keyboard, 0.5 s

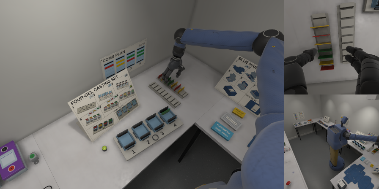R 269 881 910, 0 100 -2, -86 -1 -51, 88, tips 0 -56 177, 15 54 179, -15 55 178. Base. Camera 1001, 4 77 64, 100 -5 0

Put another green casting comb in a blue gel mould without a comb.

> d10 f36 w40 q1
